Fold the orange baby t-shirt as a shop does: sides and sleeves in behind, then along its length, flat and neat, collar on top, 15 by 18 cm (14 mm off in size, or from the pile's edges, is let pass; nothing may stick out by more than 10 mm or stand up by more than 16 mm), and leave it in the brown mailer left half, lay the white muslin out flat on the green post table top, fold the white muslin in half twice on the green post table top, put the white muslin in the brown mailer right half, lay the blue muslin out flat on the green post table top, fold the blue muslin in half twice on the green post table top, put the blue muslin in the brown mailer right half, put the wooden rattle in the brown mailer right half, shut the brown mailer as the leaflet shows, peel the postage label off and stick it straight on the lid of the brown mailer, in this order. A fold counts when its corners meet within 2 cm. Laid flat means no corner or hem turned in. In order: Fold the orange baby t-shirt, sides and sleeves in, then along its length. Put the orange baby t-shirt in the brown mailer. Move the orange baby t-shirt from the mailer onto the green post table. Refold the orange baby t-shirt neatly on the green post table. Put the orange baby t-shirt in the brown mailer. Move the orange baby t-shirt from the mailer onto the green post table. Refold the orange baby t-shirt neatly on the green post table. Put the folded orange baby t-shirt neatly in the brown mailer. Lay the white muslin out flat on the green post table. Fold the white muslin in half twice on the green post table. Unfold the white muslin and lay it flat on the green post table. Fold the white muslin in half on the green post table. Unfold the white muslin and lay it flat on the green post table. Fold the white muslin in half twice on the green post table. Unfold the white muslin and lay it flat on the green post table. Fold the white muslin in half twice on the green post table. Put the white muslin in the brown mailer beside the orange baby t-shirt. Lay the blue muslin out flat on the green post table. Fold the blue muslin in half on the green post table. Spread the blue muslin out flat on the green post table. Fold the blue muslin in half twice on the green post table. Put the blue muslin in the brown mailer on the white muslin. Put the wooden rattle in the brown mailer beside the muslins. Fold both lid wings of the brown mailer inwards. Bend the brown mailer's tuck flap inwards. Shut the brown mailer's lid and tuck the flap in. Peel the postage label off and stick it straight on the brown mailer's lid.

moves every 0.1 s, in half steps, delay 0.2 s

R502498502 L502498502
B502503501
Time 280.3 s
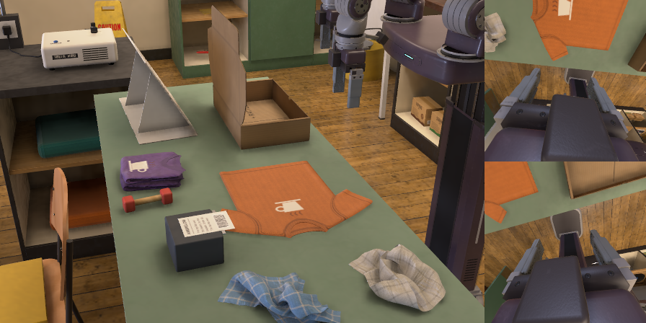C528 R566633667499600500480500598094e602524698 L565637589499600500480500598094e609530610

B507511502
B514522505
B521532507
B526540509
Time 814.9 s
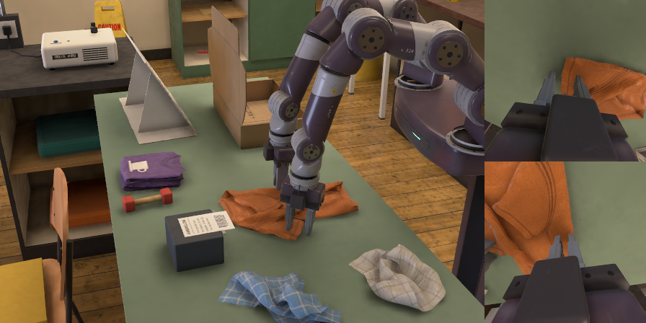C528 R525700592497600499480500598014e565588612 L535706548494600502407494537037e567585548

R462498493 L496500503500500500496
R477510496 L496500503
R494522501 L496500503500500500494
R502522502 L497500505
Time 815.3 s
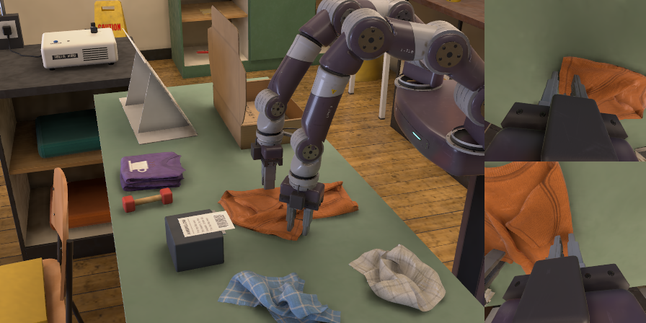C528 R517701590497600500480500598014e562593612 L534706548494600502407494537028e567585548

R502516502 L497500505500500500495
R502508500 L496500503
R502500500 L496500503500500500495
R502482502 L494500503
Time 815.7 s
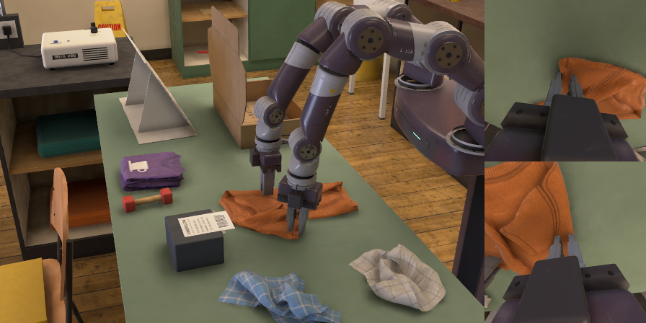C528 R517705591497600500480500598014e561596612 L533705548494600503407494537017e566586548

R498468500 L496500503500500500497
R483474497 L497500505
R468486494 L497500505500500500495
R462494491 L494500503
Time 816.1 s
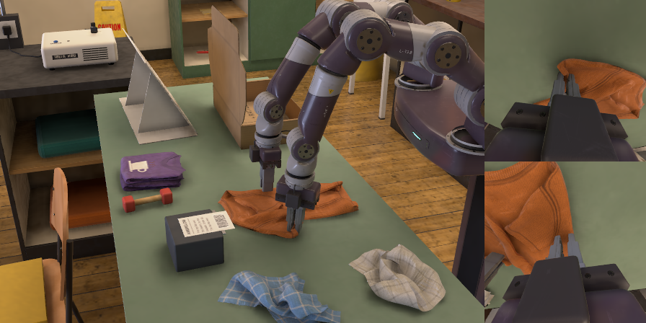C528 R516700590497600500480500598014e562594612 L532705549494600503407494537008e566586549

R464498493 L496500503
R479510496
R494522499
R502524502 L502500502500500500490
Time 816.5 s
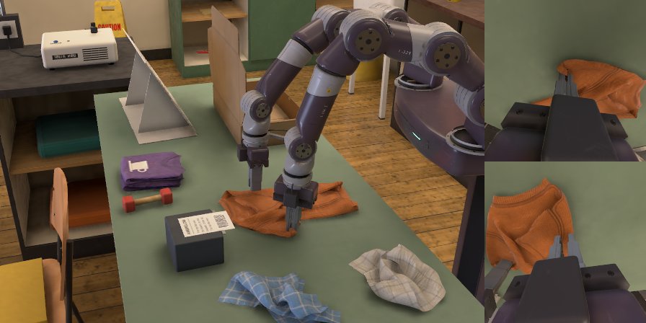C528 R508701589497600500480500598014e559599612 L531705549494600503407494537003e566586549

R502516502
R502508500
hold
hold
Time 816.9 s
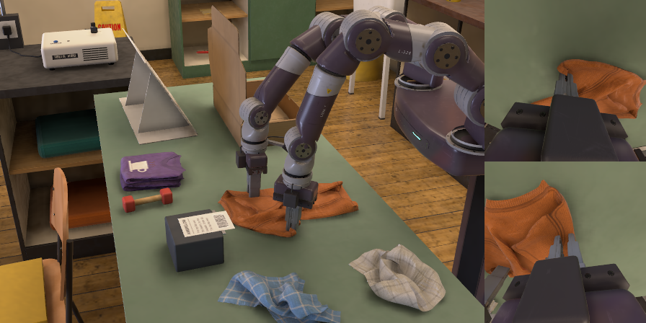C528 R508705589497600500480500598014e558603612 L531705549494600503407494537002e566586549

hold
R499498504
R499496504 L501500504
R500482502
R498468500 L502500502
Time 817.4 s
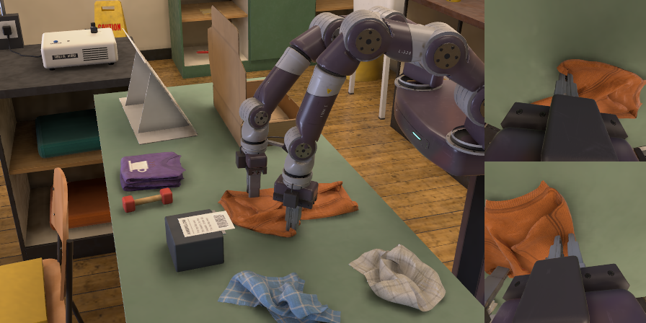C528 R508705589497600500480500598014e558602612 L531705549494600503407494537002e566586549

R485474497
R470488493
R462494493
R464496495
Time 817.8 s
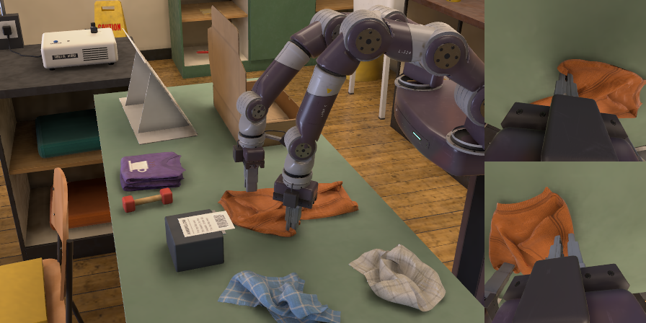C528 R504700588497600500480500598014e557602612 L531705549494600503407494537002e566586549

R479510496
R494522499
R502522500
R504518501
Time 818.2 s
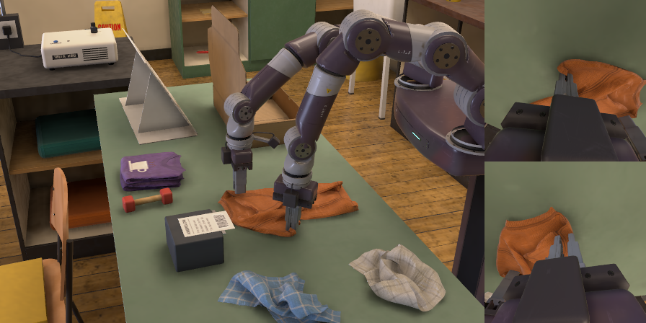C528 R499702587497600500480500598014e555610612 L531705549494600503407494537002e566586549

hold
R500498500
R500482500
R503468504
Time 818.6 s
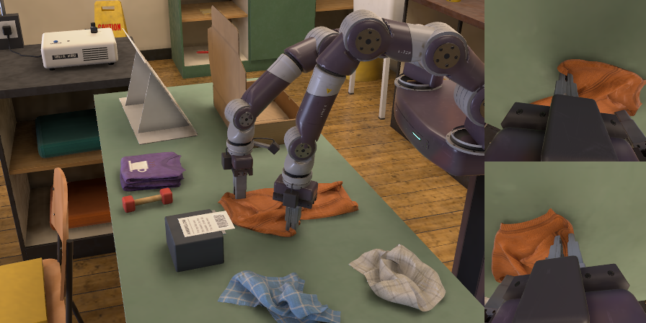C528 R499704587497600500480500598014e555611612 L531705549494600503407494537002e566586549

R507468513
R510476522
R513474534
R515468546
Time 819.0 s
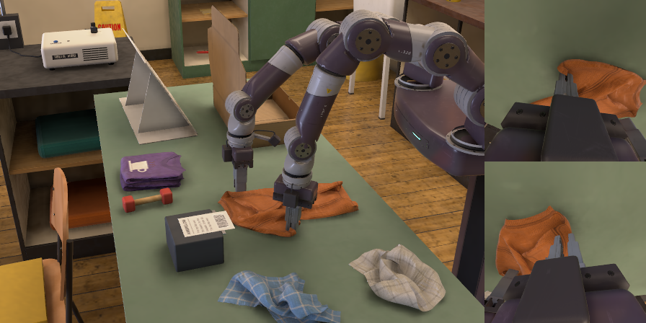C528 R500699589497600499480500598014e556605614 L531705549494600503407494537002e566586549

R520464551
R526466552
R534472551
R541478545502500498500
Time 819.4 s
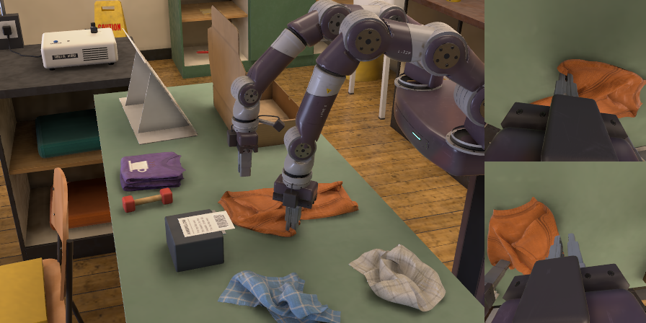C528 R504692600496600499480500598014e558593620 L531705549494600503407494537002e566586549

R549482542501500496500
R556486540
R562488539501500496500
R564488539
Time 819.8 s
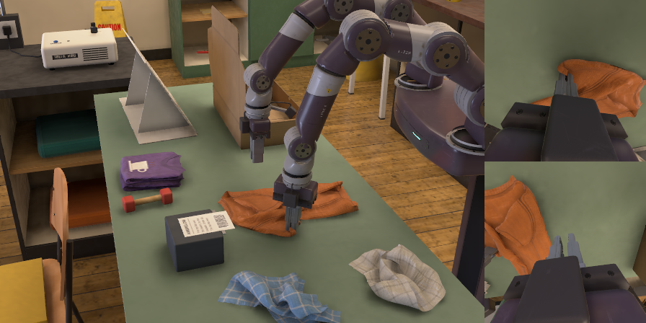C528 R514688609498600499479500598014e563582625 L531705549495600503407494537002e566586549

R560490536
R553492531502500498500
R543492524501500496500
R532494518
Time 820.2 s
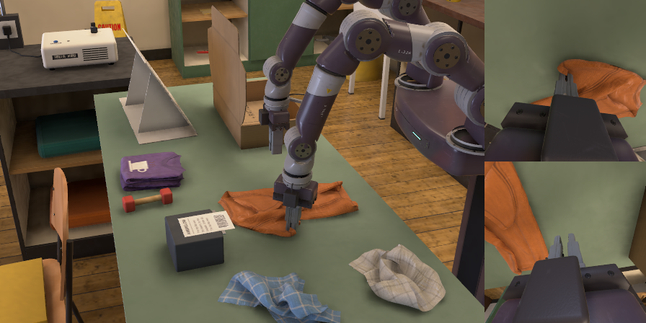C528 R527686617499600500479500598014e569574629 L531705549494600503407494537002e566586549

R516496511
hold
hold
hold
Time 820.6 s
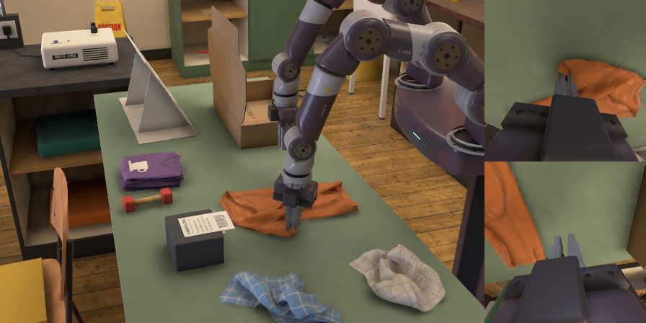C528 R531685620500600500479500598014e571572630 L531705550494600503407494537002e566586549

L500492500500506500500
L498482500500510498500
L498472498498514498500
L496466499497518496500
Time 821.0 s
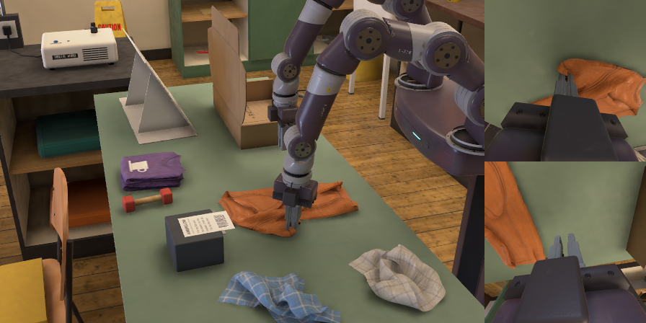C528 R531685620500600500479500598014e571572630 L531704549495600503409494541002e566585549

L494464499499522496500
L492464500499526496500
L490466502498528498500
L489466508498528498500
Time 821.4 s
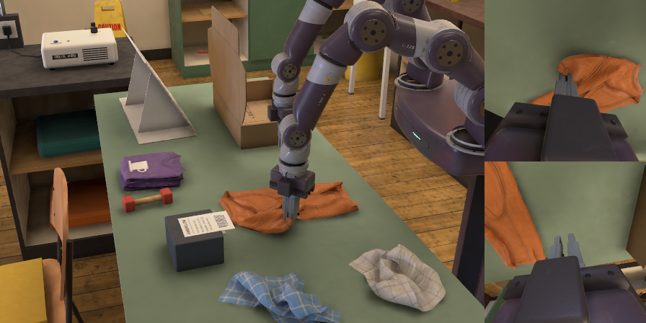C528 R531685620500600500479500598014e571572630 L529696549498600502417497555002e568581549

L488470512500528498500
L487472517500530498500
L487476519500530498500
L488482521498530498500
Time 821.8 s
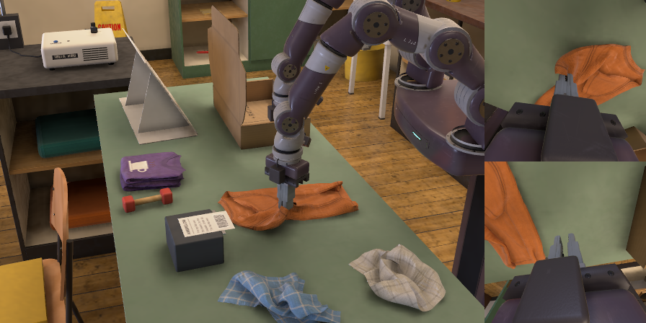C528 R531685620500600500479500598014e571572630 L526690552499600501431499572002e570578551

L488488521498530498500
L490494520500528498500
L490498520502528500500
L490502522502530502500
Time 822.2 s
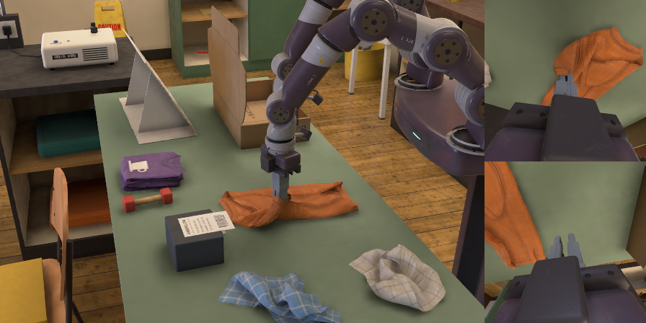C528 R531685620500600500479500598014e571572630 L523687556501600500449501586002e569578554

L492504524500530502500
L492504524500530500500
L490504524500530500500
L491506526500528500500
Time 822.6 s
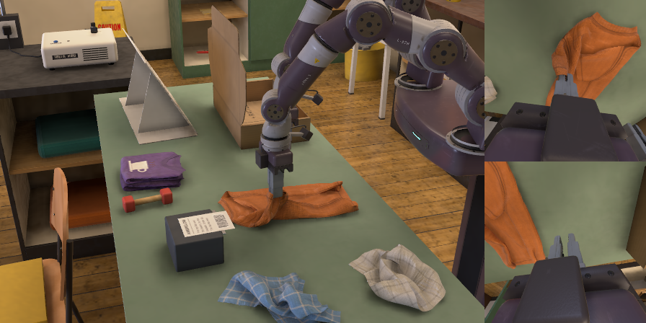C528 R531685620500600500479500598014e571572630 L521688561501600500470500596002e568581557

L491508526500528502500
L491510526502530502500
L491518526502530500500
L489524529500530500500
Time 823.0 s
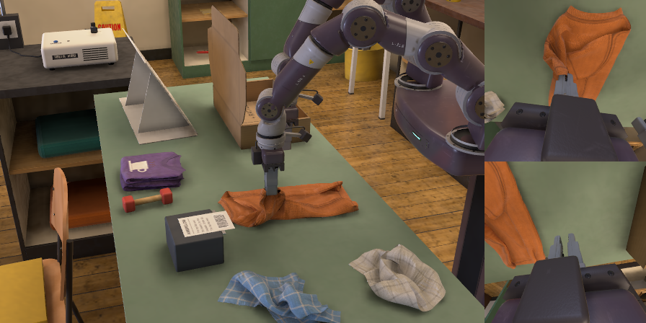C528 R531685620500600500479500598014e571572630 L518690567501600500493500600002e566584561

L491530528500530502500
L492532524500528502500
L495532517500520502500
L498530513502514500500
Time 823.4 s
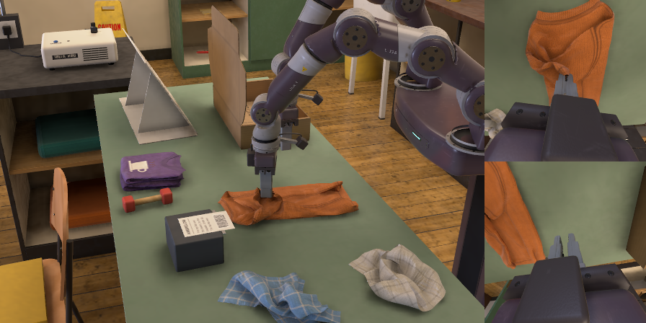C528 R531685620500600500479500598014e571572630 L516697573501600500515500599002e563591564

L501524508502510500500
L501518506500508502500
L500508502
hold
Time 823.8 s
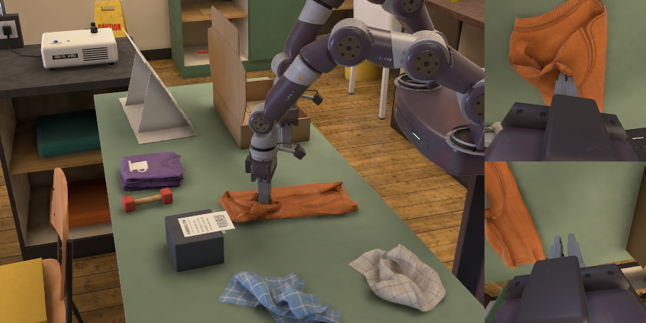C528 R531685620500600500479500598014e571572630 L515703575501600500524500597002e562595566

hold
L502498500
R491498496 L504490497500496500500
R480498492 L505478493500490500500
R469500488 L506468489500486500500
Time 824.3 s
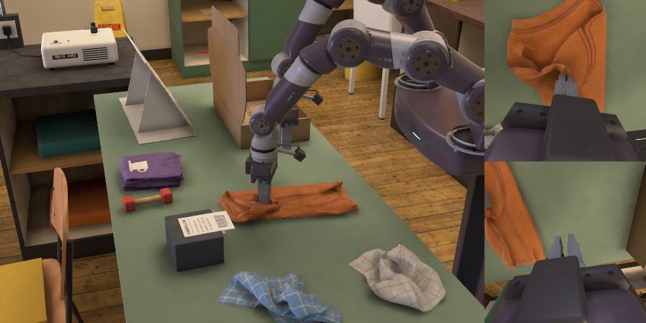C528 R530685620500600500479500598014e570573630 L515703575500600500524500597002e562595566

R461500485 L510464486500482498500
R460500481 L511466482500478498500
R461502477500500502500 L512470479500474500500
R466504472 L512476477498470500500
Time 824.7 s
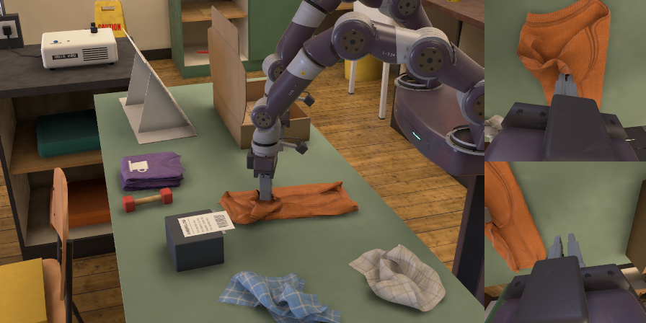C528 R523686617501600500479500598014e566577628 L516696573501600500511500599002e564589563

R469504467499500504500 L513478473498470498500
R471506465 L515480471500470498500
R475508462499500504500 L515484471500470500500
R476510460 L513488471500470500500
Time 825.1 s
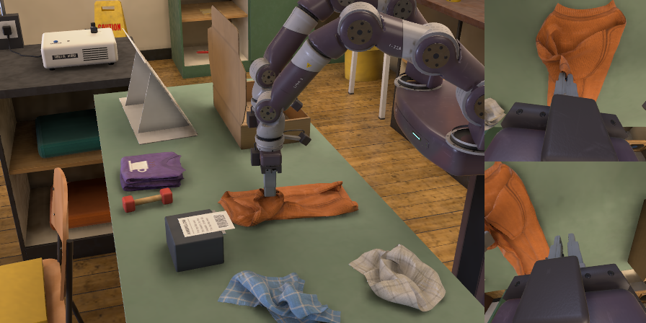C528 R515687610499600500480500598014e563582624 L519691567501600500489500599002e567583560

R478508457 L515490471500470500500
R479510455498500502500 L514496469498470500500
R481510455 L516500466498470500500
R482510450 L516508464500470500500
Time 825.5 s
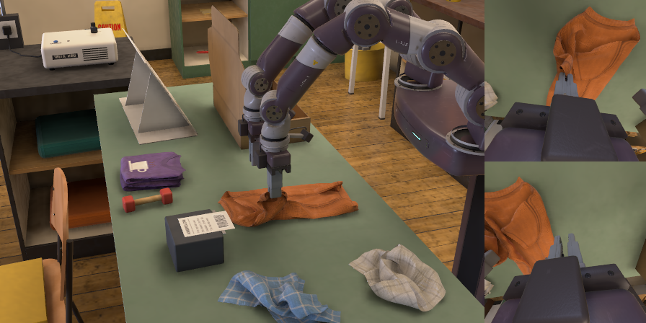C528 R509689601498600500480500598014e560589619 L522689560500600500466500594002e568580556

R486512446 L518516464500472498500
R487516443 L517522462498472498500
R490518445 L516524464498474500500
R495522452498500502500 L514524469500476500500
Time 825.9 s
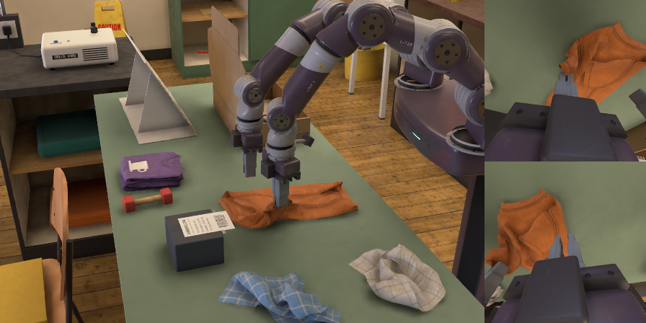C528 R505692589498600500480500598014e559598613 L525692552501600500446501584002e568581551

R498528460 L511522473500480500500
R501534471 L506518478498488500500
R502538479 L501516484498494502500
R503534485 L502514487500496502500
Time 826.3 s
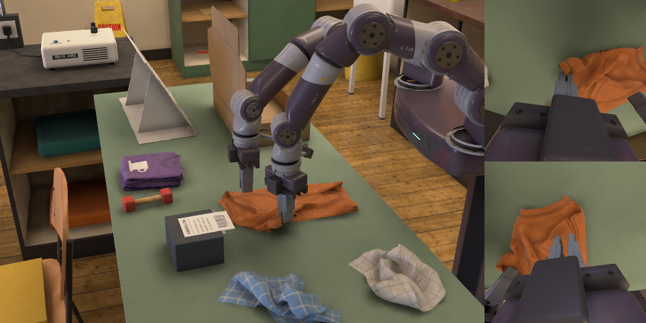C528 R503698579498600500480500598014e558608607 L527697545501600500433501574002e567584547

R502524489 L502510491500496500500
R503512493 L501504494
L501502494
L501504494
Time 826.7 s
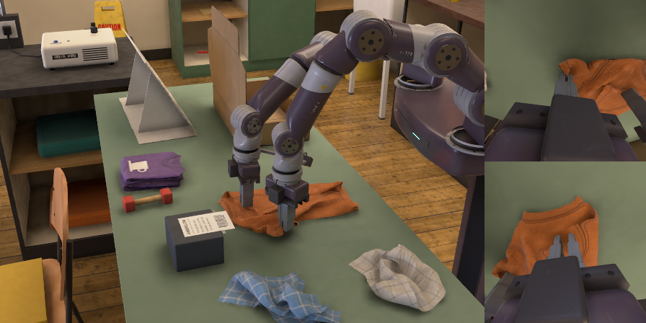C528 R504705575497600499480500598014e558614606 L527701542501600500430501572002e566586545

L500506492500502500500
L500506488
L502506487
L502506487498502500500
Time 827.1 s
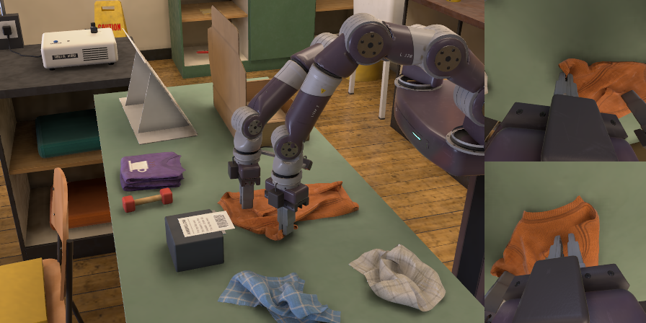C528 R504705575497600499480500598014e558614606 L527702540501600500431501573002e565588544

L501506486
L501504486500502502500
L502502487
L502502491500502500500
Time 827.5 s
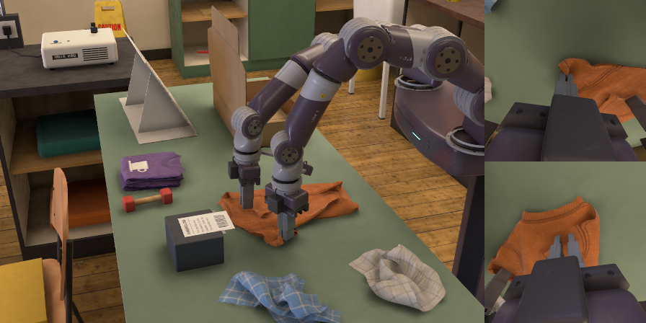C528 R504705575497600499480500598014e558613606 L527704537501600500432501573002e565589542

L501500494
L502500498
hold
L502498502
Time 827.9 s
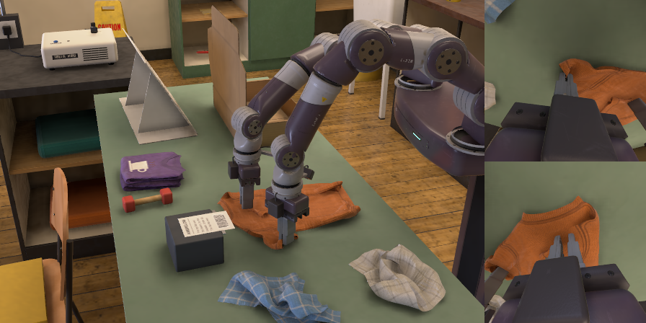C528 R504705575497600499480500598014e558613606 L526704535501600500433500574002e564589541

hold
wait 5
R501488504 L501490504500502500500
R499476504 L499482506
R497466505 L500476508500504500500
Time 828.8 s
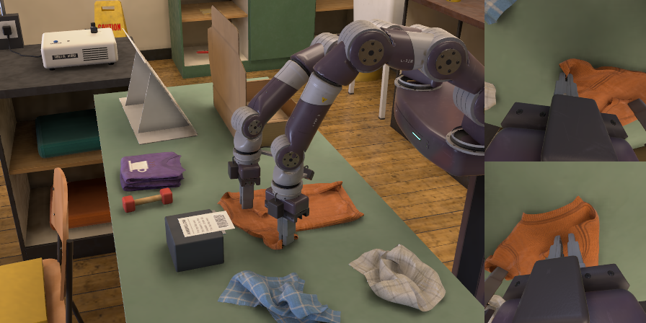C528 R504705575497600499480500598014e558613606 L527704535501600500433500574002e565589541

R498460509 L498472509500506500500
R500462520 L496468511500510500500
R502468530 L497464515500514500500
R504472542 L495464519500514500500
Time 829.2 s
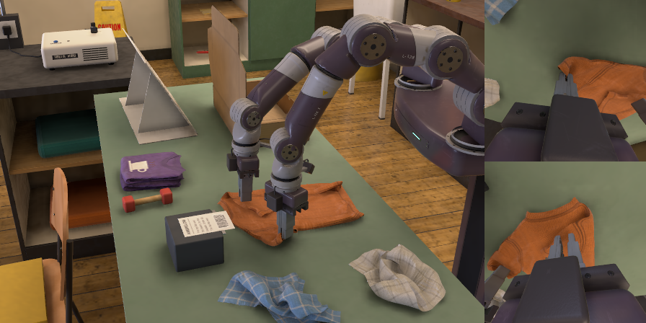C528 R503698577497600499479500598014e558606607 L526699536501600500436500577002e566585542

R508476551 L498466521500514500500
R511478557 L498468521500516500500
R512480555 L496474523500518500500
R514480552 L494476523500520500500
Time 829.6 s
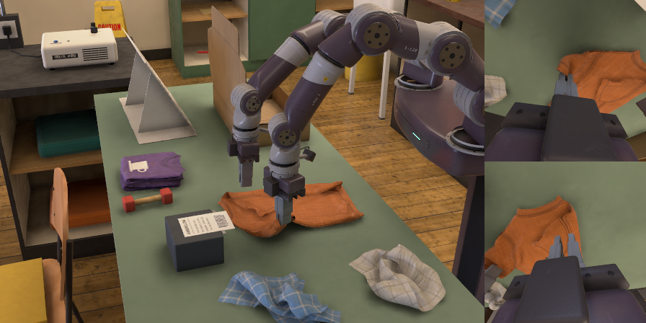C528 R504692586497600499479500598014e559597613 L525692540500600500445500584002e569580545

R516482550502500498500 L495480525500522500500
R520484551 L495482529500524500500
R522486551 L493482530500524500500
R526488550 L492484532502524500500
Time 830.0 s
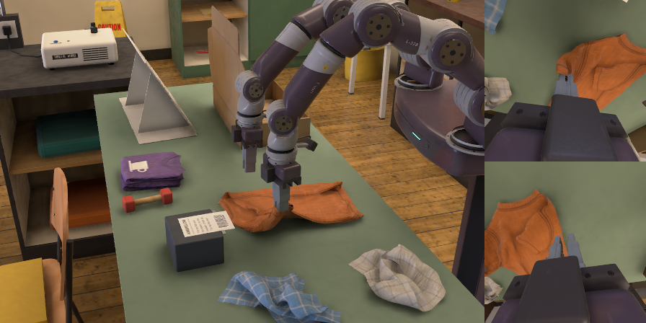C528 R507689598497600499479500598014e560589619 L524687546501600499460501591002e570578549

R527486546502500498500 L492488534502524500500
R528488540 L495492536500524500500
R529488537 L493496536500524500500
R533488534502500498500 L491504538500528500500
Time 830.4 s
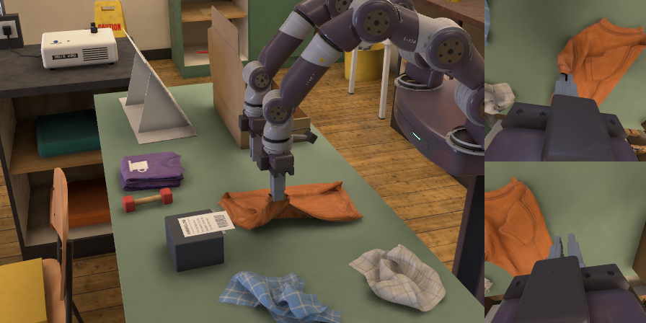C528 R512686608498600499479500598014e563582625 L521684553501600500477500597002e570578553

R537490532 L491510540502530500500
R538492527 L491516540502530502500
R539490525502500498500 L491522540500530502500
R539490521 L491524540500528502500
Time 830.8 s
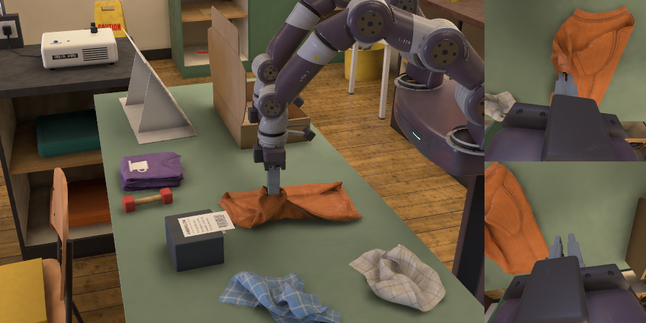C528 R519684616499600500479500598014e567576629 L519686561501600500499500600002e568581558

R538492517 L491528538502528500500
R537494513500500498500 L492532534502526500500
R534494510 L492536532500524502500
R530496507 L495538525500520502500
